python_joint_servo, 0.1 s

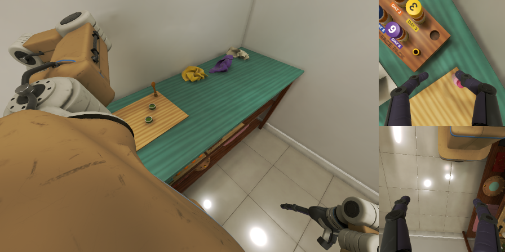R joints 20 -5 -6 83 -14 -103 -69, 407 -199 -23, 0 0 -100, 0 100 0, 126, tips 0 -74 146, 0 74 147. L joints 102 61 95 81 61 8 3, -54 745 127, -22 14 -97, 53 85 0, 55, tips 0 36 146, 0 -36 146. Torso joints 534. Base. Head 48 51. Camera 68 60 597, 42 47 -78, 74 -67 0
right.servo_j([0.342, -0.092, -0.105, 1.451, -0.237, -1.793, -1.211])
right.gripper.move(0.126)
right.move_thumb(0.000, -0.074, 0.146)
right.move_index(0.000, 0.074, 0.147)
left.servo_j([1.773, 1.065, 1.660, 1.417, 1.068, 0.145, 0.051])
left.gripper.move(0.055)
left.move_thumb(0.000, 0.036, 0.146)
left.move_index(0.000, -0.036, 0.146)
torso.move(0.534)
base.move(0.000, 0.000, 0.000)
head.move(0.837, 0.890)

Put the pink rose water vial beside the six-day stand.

right.servo_j([0.342, -0.092, -0.104, 1.452, -0.237, -1.794, -1.211])
left.servo_j([1.764, 1.012, 1.729, 1.339, 1.019, 0.202, 0.125])
left.move_thumb(0.000, 0.037, 0.146)
head.move(0.836, 0.890)
